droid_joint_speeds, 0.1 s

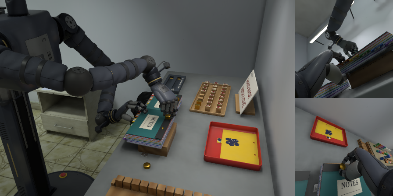R joints 76 -8 -88 60 39 -90 96, 619 91 889, 1 0 -100, 90 -44 1, 10, tips 14 30 124, 16 64 125, 6 45 63, -10 42 56, -22 42 51. L joints 29 33 -90 93 -87 -90 119, 501 118 847, 98 3 -19, -19 -1 -98, 35, tips 16 -23 124, 24 -73 125, 7 -73 124, -10 -43 56, -22 -42 51. Torso joints 684. Base. Camera 854 -807 1433, -30 84 -45, 94 33 -2

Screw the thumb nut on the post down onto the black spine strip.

[0.00, 0.05, 0.00, 0.07, 0.00, 0.04, -0.05, 0.91, 0.002, -0.031, 0.010, 0.000, 0.041, 0.010, 0.000, 0.000, 0.000, 0.001, -0.010, 0.004, 0.000, 0.000, 0.000, 0.00, 0.00, 0.00, 0.00, 0.00, 0.00, -0.01, 0.80, 0.000, 0.000, 0.000, 0.000, 0.000, 0.000, 0.000, 0.000, 0.000, 0.000, 0.000, 0.000, 0.000, 0.000, 0.000, 0.000, 0.000, 0.000, 0.00]
